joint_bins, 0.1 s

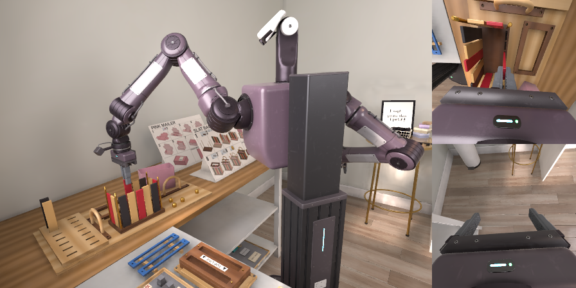R joints -49 31 12 126 25 -60 51, 322 -478 -6, 40 -55 -73, -81 -59 0, 110. L joints 144 17 112 114 33 31 71, 251 569 157, 0 0 -100, 88 48 0, 5. Torso joints 663. Base. Camera -721 499 542, 92 -28 -27, -31 -95 -6

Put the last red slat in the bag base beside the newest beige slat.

128 128 128 128 128 128 128 255 128 128 128 128 128 128 128 0 128 128 128 128
